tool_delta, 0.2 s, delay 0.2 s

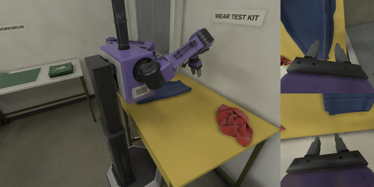R 404 513 1048, 30 94 13, -46 2 89, 48. L 82 520 1204, 12 98 -16, 5 16 99, 51. Base. Camera 1502, -4 53 85, 100 8 0

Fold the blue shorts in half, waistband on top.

R518502501489504467504 L464512506500498518500 B500500500
